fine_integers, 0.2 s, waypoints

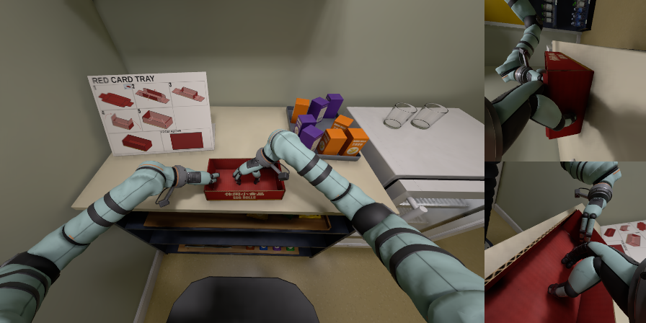R 466 -11 15, 0 0 -100, -1 100 0, 45, tips 13 11 105, 18 68 105, 3 68 105. L 473 122 30, 64 -14 -76, 7 99 -13, 10, tips 14 -29 103, 17 -52 105, 3 -51 104. Base. Head 1 42. Camera 144 2 504, 65 1 -76, 2 -100 0
46620,-1059,1508,-144,31367,43,4466,1304,1070,10474,1753,6776,10535,328,6817,10542,47325,12234,3023,317,24403,-1887,1038,1372,-2860,10309,1687,-5205,10493,305,-5110,10408,0,0,0,155,7274

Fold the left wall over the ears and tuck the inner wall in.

46613,-1197,634,-225,31431,-99,4375,1004,1270,10374,1765,6821,10539,438,6920,10638,47513,12347,2665,149,24441,-1352,40,1372,-4960,9509,1729,-3458,9803,337,-4398,10102,14,-4,-3,155,7274
